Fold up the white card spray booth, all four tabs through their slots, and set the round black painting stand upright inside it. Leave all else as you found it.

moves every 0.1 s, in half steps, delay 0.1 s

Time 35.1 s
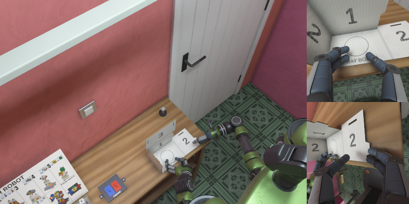C557 R558900435429570498561563547041t500471645i512532647m488527646e624852364 L522903407454554570588517545039t500528645i512472647m488472646e537851276

R501496493510532535500 Lt500516502
R498496496503534534500i500490498
R498494499497532529500i500489498
R499490502492526525500
R496480502490516515500i500490498m500499501 Lt500517501
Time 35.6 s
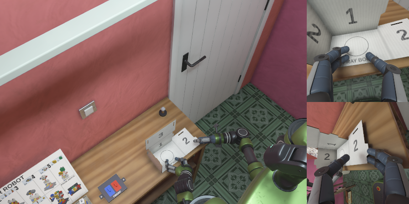C557 R559898435417552518555575537041t500471645i512529647m488529646e626852352 L522903407454554570588517545039t500528645i512472647m488472646e537851276

R492468501488504505500i500492498
R484456497485492496500m500498500
R477446493482484487500m500498500 Lt500517502
R469440487479480482500i500496500
R460442482480476478500i500498500
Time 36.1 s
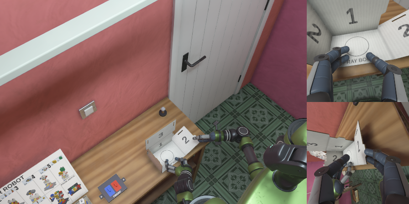C557 R557890435417554513555578530037t500471645i512523645m488529647e626852350 L521903407454554570588517545040t500529645i512472647m488472646e537851276

R453448479479476475500i500500501
R447456473478474474500i500502501
R444464471476476472500i500505502
R442472472476476472500i500506502
R451478477479478475500i500505501m500500499 Lt500517503
